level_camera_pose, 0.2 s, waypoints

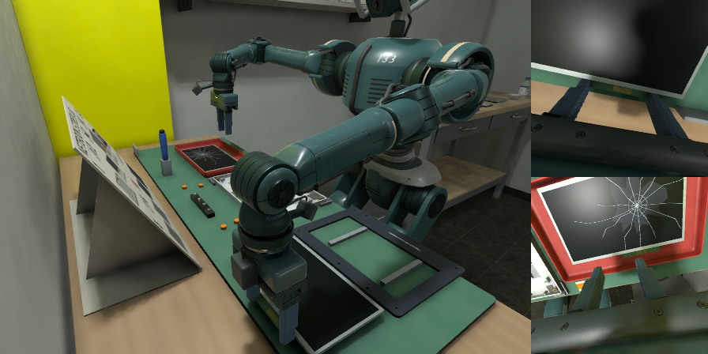R -132 280 1008, 0 100 0, -54 0 84, 44. L 12 358 324, 5 100 3, 54 0 -84, 79. Base. Camera 392, 1 41 91, 100 -2 0
R467570502500600500446500584044 L503590331505600503554500416079 B500500500

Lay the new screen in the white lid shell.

R467569501501600500446500584041 L503589331505600504554500416070
